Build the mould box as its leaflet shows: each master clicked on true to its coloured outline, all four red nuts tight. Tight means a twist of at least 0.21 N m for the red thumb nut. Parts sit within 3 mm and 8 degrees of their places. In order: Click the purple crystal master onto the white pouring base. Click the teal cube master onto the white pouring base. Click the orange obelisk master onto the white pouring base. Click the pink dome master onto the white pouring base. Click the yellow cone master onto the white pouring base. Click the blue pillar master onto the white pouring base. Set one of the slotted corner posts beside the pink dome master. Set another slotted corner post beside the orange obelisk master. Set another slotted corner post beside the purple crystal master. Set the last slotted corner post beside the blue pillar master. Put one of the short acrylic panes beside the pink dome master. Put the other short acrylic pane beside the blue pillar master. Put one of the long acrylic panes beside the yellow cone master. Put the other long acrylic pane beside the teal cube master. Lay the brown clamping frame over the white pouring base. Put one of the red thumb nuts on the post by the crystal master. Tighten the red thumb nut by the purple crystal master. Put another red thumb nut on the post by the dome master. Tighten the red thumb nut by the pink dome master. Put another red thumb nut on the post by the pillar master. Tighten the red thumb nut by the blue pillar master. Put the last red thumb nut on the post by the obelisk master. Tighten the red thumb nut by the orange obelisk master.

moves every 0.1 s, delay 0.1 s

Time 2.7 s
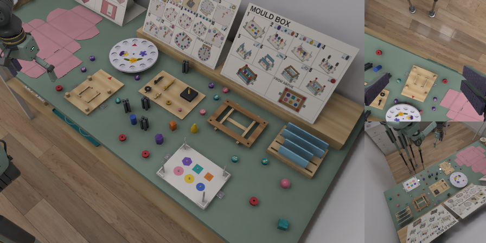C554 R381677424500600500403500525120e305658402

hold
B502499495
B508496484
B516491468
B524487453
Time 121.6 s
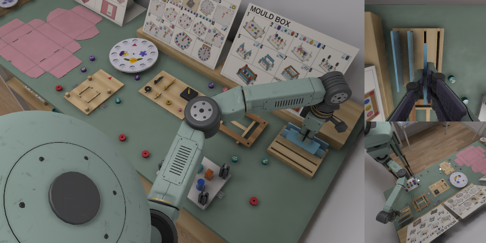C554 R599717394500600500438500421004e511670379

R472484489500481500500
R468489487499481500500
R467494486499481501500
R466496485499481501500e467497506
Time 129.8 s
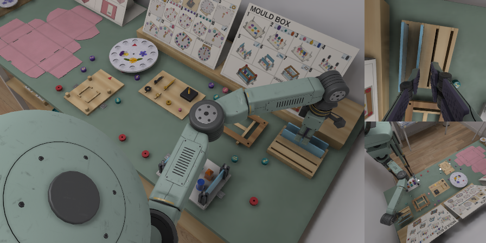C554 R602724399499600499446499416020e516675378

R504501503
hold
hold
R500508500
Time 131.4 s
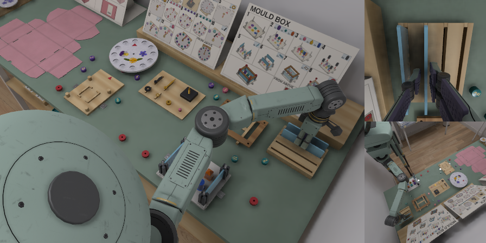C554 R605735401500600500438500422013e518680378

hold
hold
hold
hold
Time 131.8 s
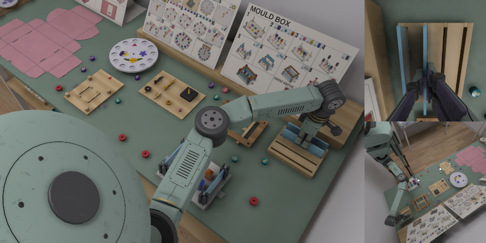C554 R605735401500600500438500422004e518680378

hold
hold
R500487500
R500474500
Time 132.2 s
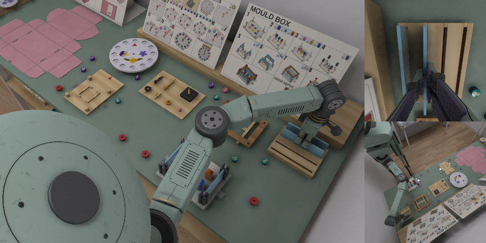C554 R605735401500600499438500422004e518680378

R500469500
R500471500
R500471500
R497471499
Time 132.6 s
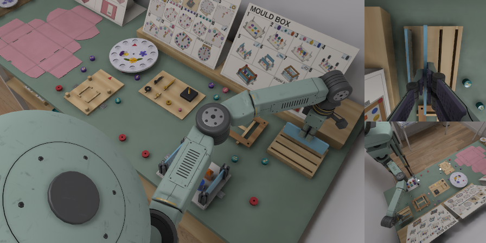C554 R605724401500600500438500422004e519675376

R482473494
R465476488
R453482484e449494518
R450490482e447498515
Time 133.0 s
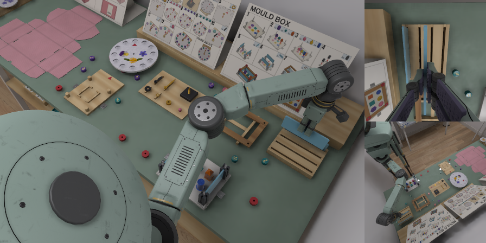C554 R597712399500600501438501422004e511668378

R449496482
R447497481
R446497481
R448498481
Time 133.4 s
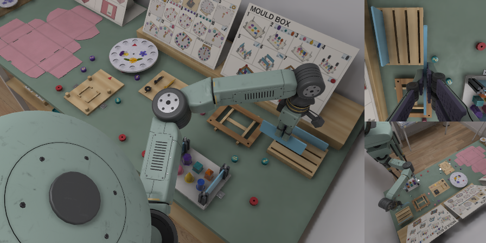C554 R576709391501600501438501422004e487667383

R449498482e448486494
R448498481e447484490
R448497481
R447497481
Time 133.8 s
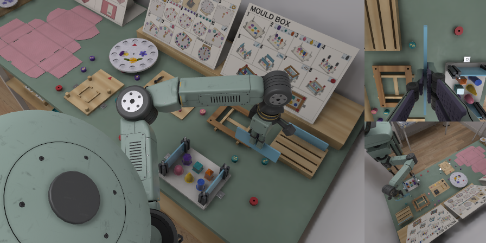C554 R554708383501600501438501422004e465663382

R448497481
R448498481
R448498482
R447497481e448493468
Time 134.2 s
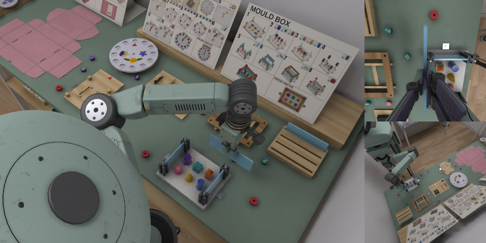C554 R532706375501600500438501422004e443664375

R447498481e449492463
R448500481
R452508483e453508461
R456517484e457505457
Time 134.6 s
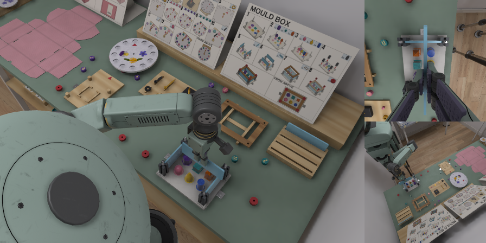C554 R510705367501600501438501422004e421664361

R473523489e474508473
R490524496e490510491
R499519500
R500510501
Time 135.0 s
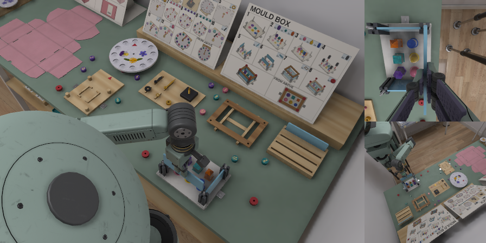C554 R498714362500600500438500422004e409668349

R500504500
hold
hold
hold
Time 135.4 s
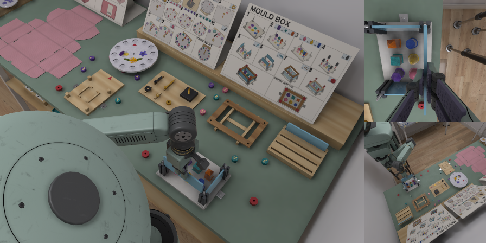C554 R498717362500600500438500422004e409669350

R500502500
R500505501500499500500
R500508501
R500508500
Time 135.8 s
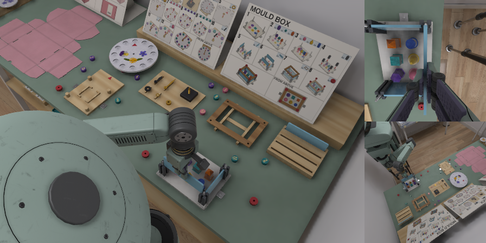C554 R498719363500600500438500421004e409670350

R500505500
hold
hold
hold
R499512500
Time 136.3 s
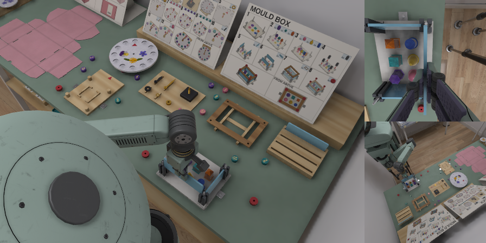C554 R498721363500600500438500421004e409671350

R499524500
R500526500
R501523500
R500517500
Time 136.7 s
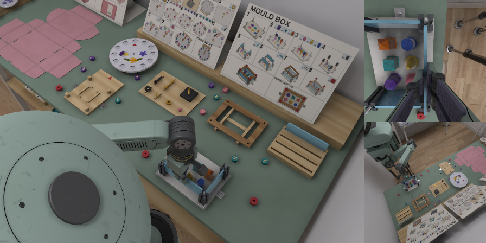C554 R497728363500600499439500421004e408675350

R500511499
R500505500
R500501500
hold
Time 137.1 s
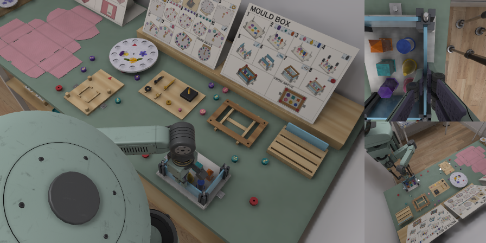C554 R497733363500600500438500421004e408677351

hold
R500501500500500500511
hold
hold
hold
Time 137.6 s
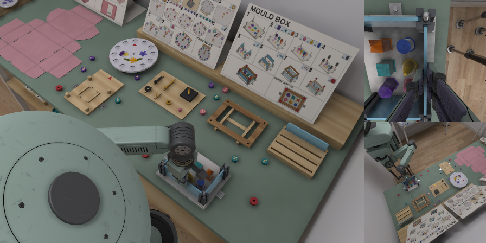C554 R497734363500600500438500421009e408677351

hold
hold
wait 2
R500488500
R500476500
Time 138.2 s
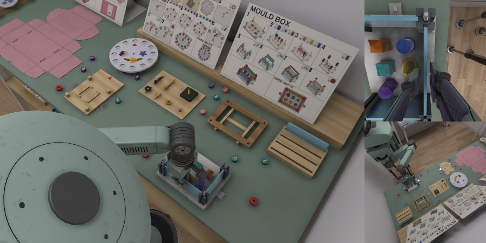C554 R497734363500600500438500421017e408677351

R500473500
R503476501500500500503
R518478508
R536479515
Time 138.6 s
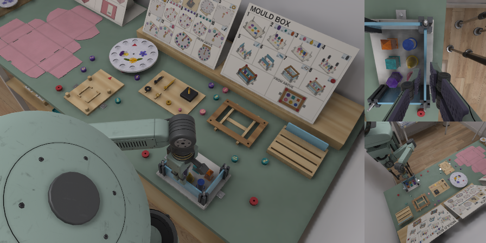C554 R498723363500600500439500421019e409672350

R546488518
R550496520
R551501520
R552502521
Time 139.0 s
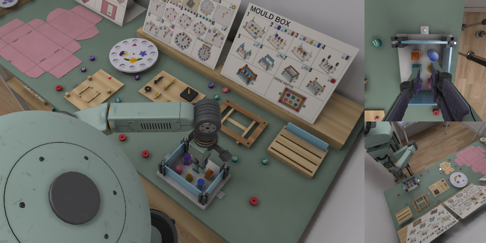C554 R516718370500600499438499421020e426665365

R552502521
R551502520
R550502520
R552502521
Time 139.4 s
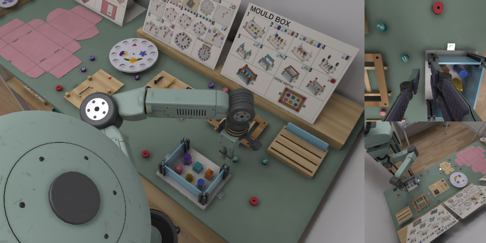C554 R537718379499600499438499421020e448663377

R551502521
R550502521
R550502521
R552503521
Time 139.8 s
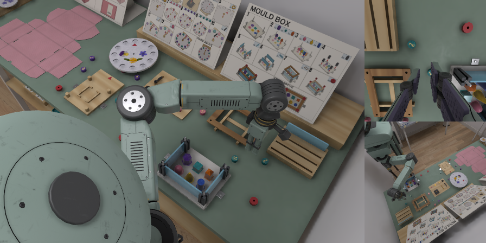C554 R559719388499600499439499421020e470663382

R551503521
R550502521
R551502521
R551503521
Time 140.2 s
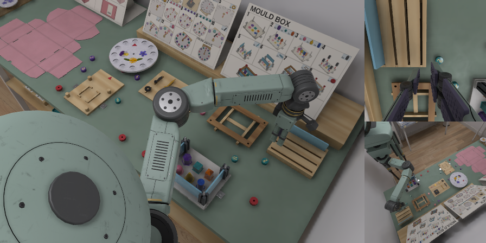C554 R581719397499600499439499421020e493666382

R550505521
R549506521
R540510517
R527512512
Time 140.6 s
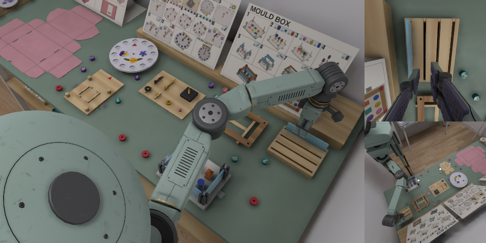C554 R603721405499600498439498421020e519670375

R513509507
hold
hold
hold
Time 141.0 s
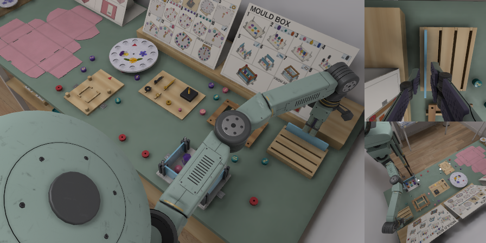C554 R610724408500600499439499421020e530674369

hold
hold
R500508500
R500516500
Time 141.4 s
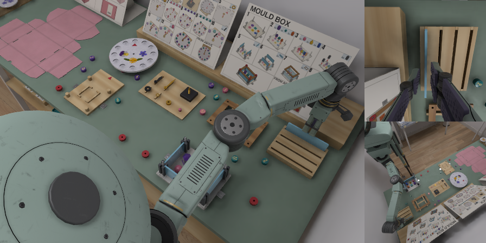C554 R610724408500600500438500421020e529673370

R499521500
R499520500
R499516500
R500511500
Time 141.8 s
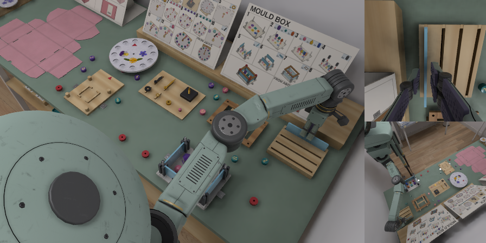C554 R610732408500600500439500421020e528677371

R500507500
hold
hold
R500499500500501500480
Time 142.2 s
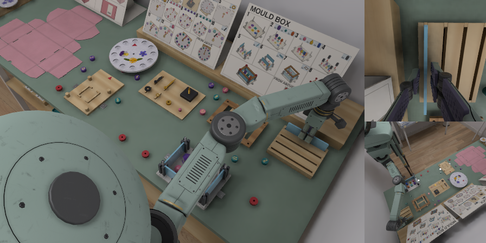C554 R610735408500600500439500421020e528678372

hold
R500500500500500500500
hold
R500500500
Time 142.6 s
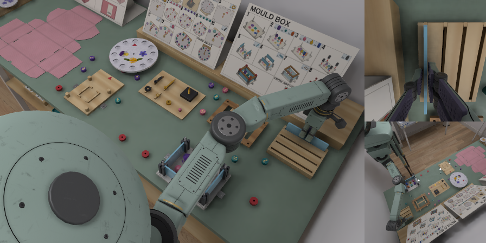C554 R610735408500600500438500422006e528678372

hold
hold
hold
hold
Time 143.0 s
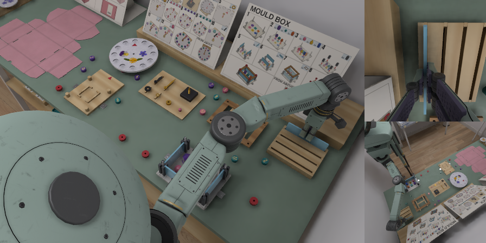C554 R610735408500600500438500421004e528678372

hold
R500483500
R497467499
R483463496
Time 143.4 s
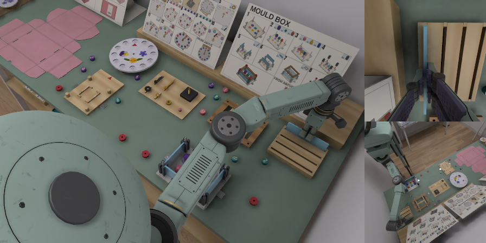C554 R610733409500600500438500421004e528677372

R467469493
R455477491
R451484488
R449490488
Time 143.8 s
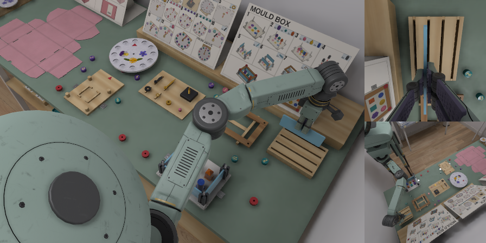C554 R598719406501600501438501421004e513668377

R449491488
R449491488
R450491488
R449492488
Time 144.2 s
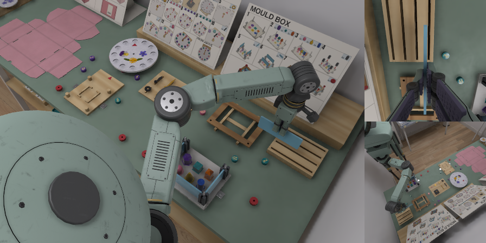C554 R577715400501600501438501421004e488664382

R449492488
R448491489
R448491488
R449491488
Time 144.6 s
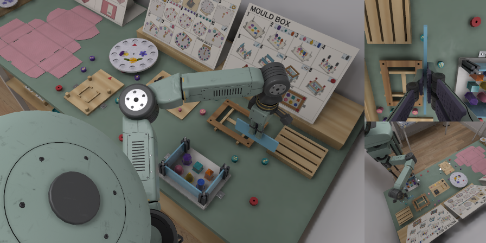C554 R555711395501600501438501421004e466661381

R449491488
R450492488
R449495488e453498479
R451503489
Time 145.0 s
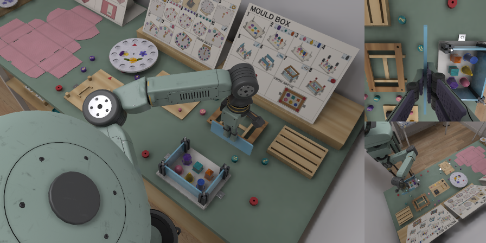C554 R534707390501600501438501421004e445659374

R455512490
R472519493
R490522498
R499518500
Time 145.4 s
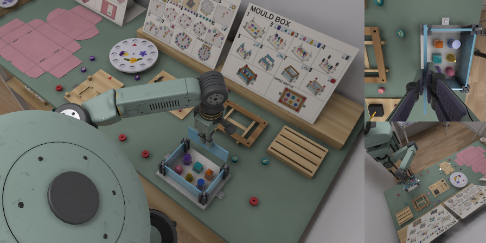C554 R516711386501600500438501421004e429663366

R500511500
R500504500
hold
hold
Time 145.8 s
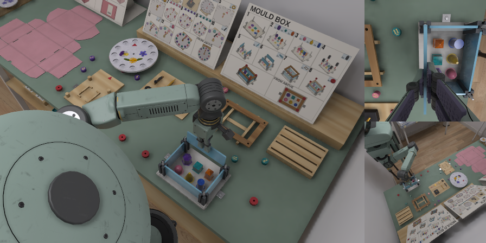C554 R516717386500600500438500421004e428665367

R500503500
R499506501
R499509501
R499508500
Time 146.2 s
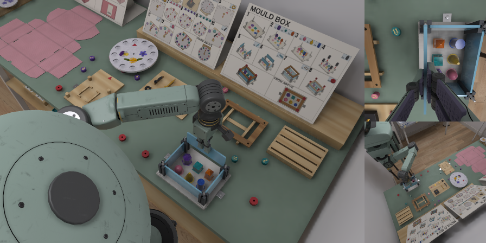C554 R516719386500600500438500421004e428666367

R500505500
hold
R500500500
hold
R500502500
